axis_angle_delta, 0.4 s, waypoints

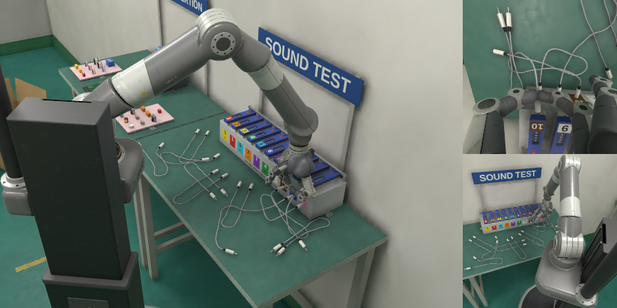R 280 -552 908, 2 -3 -100, 76 65 0, 0, tips 0 -16 158, 30 100 174, 0 5 161, -30 100 174. Base. Camera -973 -443 1912, 82 7 -57, 9 -100 1

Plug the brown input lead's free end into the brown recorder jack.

position: 1.0 -0.3 0.8; rotation: -0.38 -0.42 0.82 3.9; thumb: 0.0 0.3 -0.2; index: 0.0 0.0 0.0; middle: 0.0 -0.4 -0.4; ring: 0.0 0.0 0.0
base: 0.0 0.0 0.0
